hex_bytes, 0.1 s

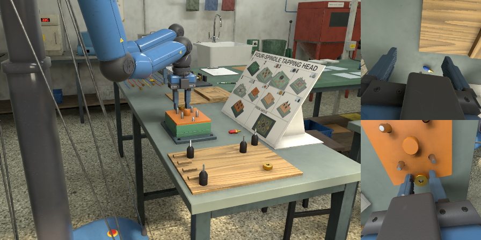R 4 334 1118, 0 100 0, -96 0 -27, 34. L -21 299 1425, 0 100 0, 98 0 21, 94. Base. Camera 415, 0 33 94, 100 0 0

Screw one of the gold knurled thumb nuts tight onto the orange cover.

80080080080180055BA39800800800800800800012800800800
